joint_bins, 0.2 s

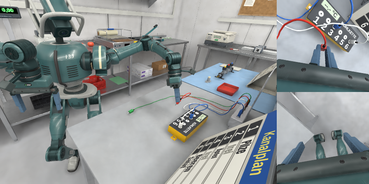R joints 109 13 -87 90 -71 97 -101, 416 8 144, 0 0 -100, 0 -100 0, 110. L joints 44 117 -49 101 103 -61 50, 347 606 97, 39 14 -91, 79 -55 26, 14. Torso joints 293. Base. Camera 889 270 465, -85 19 -49, 19 98 6

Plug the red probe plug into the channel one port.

128 128 128 128 128 128 128 255 132 131 119 128 116 145 108 0 128 128 128 128
